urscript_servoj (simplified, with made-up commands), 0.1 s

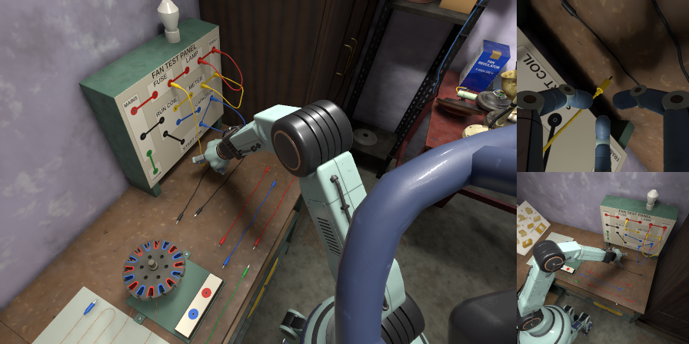R joints 30 31 101 -104 -13 -30, 574 -290 96, 60 -15 -79, -23 91 -35, 26, tips 0 -21 133, 18 10 132, -18 11 133. Torso joints 265. Base. Camera 140 236 852, 26 -58 -77, -88 -46 5
servoj([0.5189, 0.5407, 1.7595, -1.8079, -0.2294, -0.5281])
rq_move(208)
set_thumb([0.000, -0.021, 0.133])
set_index([0.018, 0.010, 0.132])
set_middle([-0.018, 0.011, 0.133])
set_torso([0.265])
set_base([0.000, 0.000, 0.0000])

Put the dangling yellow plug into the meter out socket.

servoj([0.5293, 0.5641, 1.7179, -1.9218, -0.2744, -0.4741])
set_middle([-0.019, 0.011, 0.133])
set_base([0.000, 0.000, 0.0002])
